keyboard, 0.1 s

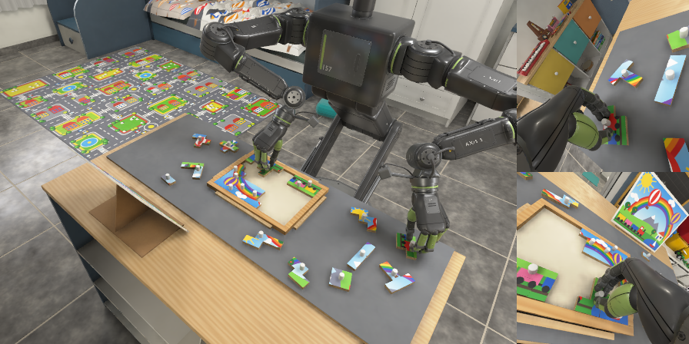R 50 690 849, 0 100 0, -77 0 -64, 5, tips 15 36 124, 24 57 125, 6 56 126, -10 41 63, -21 39 57. L 413 698 557, 0 100 1, -15 -1 99, 19, tips 15 -30 124, 24 -64 125, 6 -64 125, -10 -40 67, -21 -39 60. Base. Camera 732, 2 65 76, 100 -3 0

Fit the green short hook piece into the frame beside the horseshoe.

R> x3 L> x1
